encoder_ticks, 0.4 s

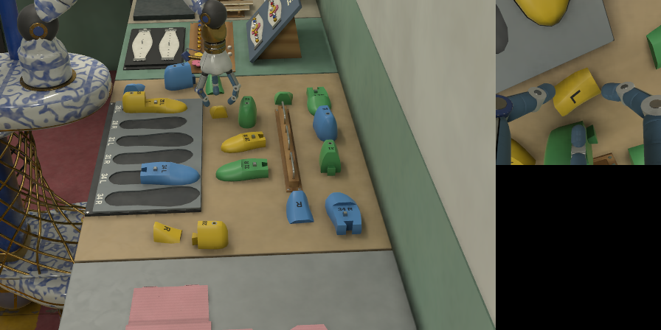R joints -12 42 -34 95 30 52 -70, 549 -95 51, 1 2 -100, 80 60 2, 59, tips 0 -37 147, 33 19 147, -32 19 147. Torso joints 486. Base. Camera 597 -1958 1078, 1 83 -56, 100 -3 -2
1906,2526,1661,3129,2388,2638,1249,59,0,-37,147,33,19,147,-32,19,147,486,0,0,2048

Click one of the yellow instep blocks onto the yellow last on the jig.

1929,2564,1690,3128,2408,2610,1233,59,0,-37,147,32,18,146,-32,19,147,486,0,0,2048
